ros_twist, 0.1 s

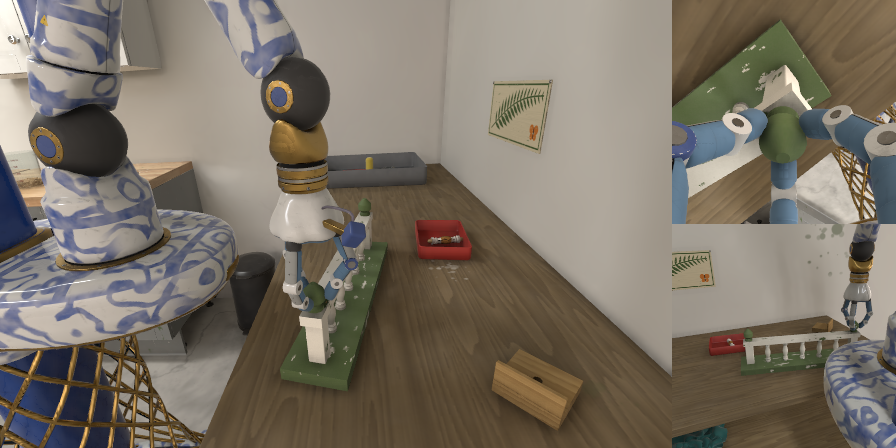R 386 -88 134, -1 0 -100, -98 -19 1, 25, tips 0 -21 146, 17 10 146, -18 10 146. Base. Camera 448 -472 391, -6 92 -38, 100 4 -6

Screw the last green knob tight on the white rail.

twist: {linear: {x: 0.000, y: 0.000, z: 0.000}, angular: {x: -0.06, y: 0.00, z: 0.09}}
gripper: {position: 0.010}
thumb: {thumb_x: 0.000, thumb_y: -0.029, thumb_z: 0.015}
index: {index_x: 0.058, index_y: 0.016, index_z: 0.024}
middle: {middle_x: -0.048, middle_y: 0.042, middle_z: 0.030}
cmd_vel: {linear: {x: 0.000, y: 0.000}, angular: {z: 0.00}}
